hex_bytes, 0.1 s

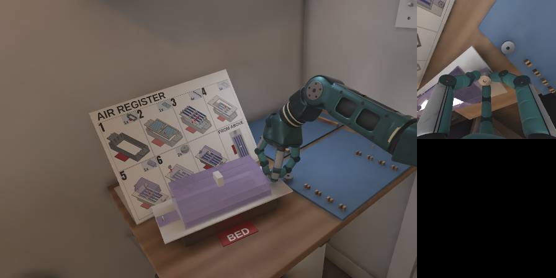R 113 457 597, -20 98 -6, 72 11 -69, 21, tips 0 -22 152, 15 9 150, -15 8 151. Base. Camera 525, -6 49 87, 99 12 0

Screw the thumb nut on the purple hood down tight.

8007F18007CA7E36C2E318008327ED7C87E57EB8407DD7E4800800800
